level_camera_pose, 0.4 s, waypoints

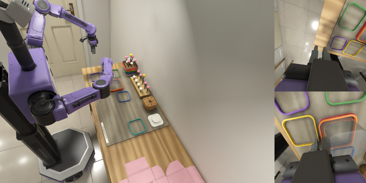R -141 923 904, 0 100 -1, 93 0 38, 14. L -294 799 1154, 0 100 0, 48 0 -88, 18. Base. Camera 989, 9 74 67, 99 -12 0
R465731476500600499593500538014 L427700539500600500548500412018 B500500500

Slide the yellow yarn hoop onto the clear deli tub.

R465718471 L431705526500600500546500411018
